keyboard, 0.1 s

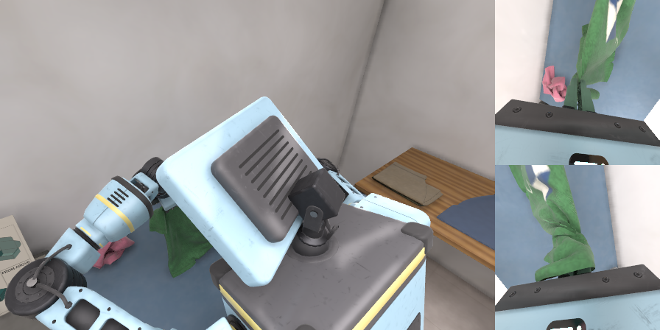R -53 613 761, -37 89 28, -50 -44 75, 2. L -249 586 608, -16 89 43, 59 43 -69, 4. Base. Camera 911, 1 57 82, 100 -2 0

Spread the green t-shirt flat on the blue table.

R> r15 i1 j1 x2 L> r15 s1 i1 j1 z2
